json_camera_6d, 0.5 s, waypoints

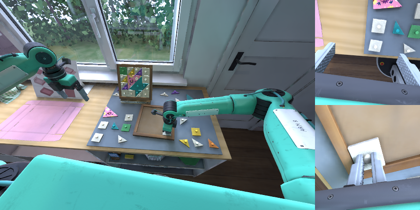R 63 161 661, 0 66 75, 24 -73 64, 13. L -413 -39 528, 0 66 75, 99 11 -10, 110. Base. Head 9 49. Camera 1401, 0 -66 -75
{"right": {"position": [0.063, 0.161, 0.661], "rotation": [-0.970, -0.180, 0.160, 0.241, -0.729, 0.640], "gripper": 0.013}, "left": {"position": [-0.413, -0.039, 0.528], "rotation": [0.152, -0.741, 0.654, 0.988, 0.113, -0.102], "gripper": 0.110}, "base": [0.000, 0.000, 0.000], "head": [0.155, 0.849]}

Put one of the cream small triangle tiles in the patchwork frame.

{"right": {"position": [0.063, 0.161, 0.659], "rotation": [-0.970, -0.180, 0.161, 0.241, -0.729, 0.641], "gripper": 0.028}, "left": {"position": [-0.413, -0.039, 0.529], "rotation": [0.152, -0.741, 0.654, 0.988, 0.113, -0.101], "gripper": 0.110}, "base": [0.000, 0.000, 0.000], "head": [0.155, 0.849]}
